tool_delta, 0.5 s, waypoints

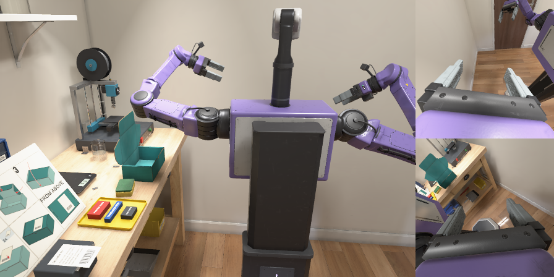R 561 327 1227, -69 58 43, 65 25 72, 94. L 56 239 1416, 92 39 -3, -15 29 -95, 94. Base. Camera 670, 0 37 93, 100 1 0

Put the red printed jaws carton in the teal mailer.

R501500500500500500500 L500499500 B639500499
